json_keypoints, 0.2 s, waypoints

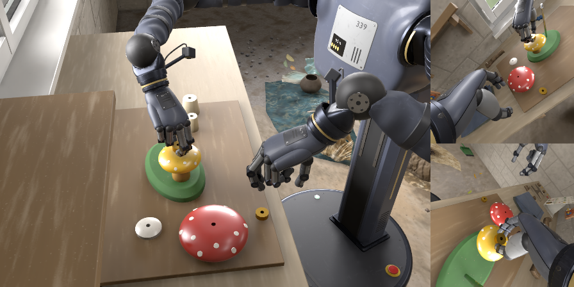R 550 -51 140, 0 -1 -100, -4 100 -1, 22, tips 15 29 124, 24 66 125, 6 66 124, -9 40 60, -21 40 54. L 470 219 215, 0 0 -100, -86 50 0, 54, tips 15 -12 124, 23 -81 125, 6 -81 126, -10 -40 66, -21 -39 59. Base. Camera 859 674 793, -38 -67 -64, -87 50 -1
{"right": {"points": [550.1, -49.9, 260.4, 551.0, -72.0, 140.6, 549.3, -30.1, 140.2], "thumb": [14.6, 29.0, 123.7], "index": [23.9, 66.2, 124.8], "middle": [6.2, 65.6, 124.4], "ring": [-9.5, 40.1, 60.3], "little": [-21.1, 39.9, 54.3]}, "left": {"points": [470.7, 219.7, 335.0, 438.4, 238.0, 215.0, 502.5, 200.6, 215.0], "thumb": [15.1, -12.2, 124.0], "index": [23.4, -81.2, 125.3], "middle": [6.2, -81.4, 125.5], "ring": [-9.8, -40.3, 65.9], "little": [-21.1, -39.4, 59.2]}, "base": [0.0, 0.0, 0.000]}

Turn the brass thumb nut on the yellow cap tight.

{"right": {"points": [550.1, -50.4, 261.0, 545.2, -63.7, 141.0, 553.8, -37.3, 140.9], "thumb": [16.9, 48.1, 117.1], "index": [21.8, 55.9, 122.7], "middle": [6.0, 57.5, 121.4], "ring": [-9.5, 41.1, 57.3], "little": [-21.1, 40.9, 52.3]}, "left": {"points": [470.7, 219.6, 334.9, 437.8, 238.2, 214.9, 503.0, 200.2, 214.9], "thumb": [14.4, -10.9, 123.9], "index": [23.4, -81.7, 125.3], "middle": [5.6, -82.1, 125.5], "ring": [-9.9, -40.5, 65.2], "little": [-21.5, -39.4, 58.6]}, "base": [-0.1, 0.0, -0.001]}
